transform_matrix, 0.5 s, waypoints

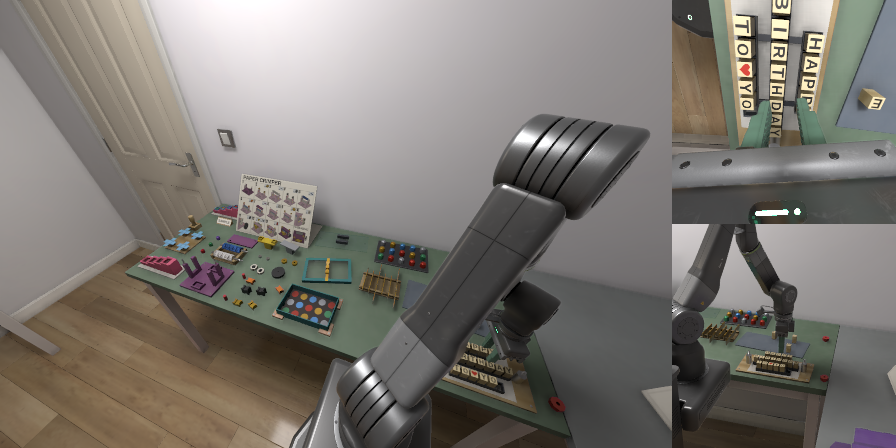R 324 -278 93, 0 0 -100, 99 17 0, 27. Base. Camera -88 28 751, 75 27 -60, 34 -94 0
matrix: -0.166 0.986 0.001 0.324 0.986 0.166 0.001 -0.278 0.001 0.001 -1.000 0.093; gripper: 0.027
base: 0.000 0.000 0.000

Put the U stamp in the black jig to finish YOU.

matrix: -0.711 0.704 0.002 0.438 0.704 0.711 0.002 -0.236 0.000 0.002 -1.000 0.093
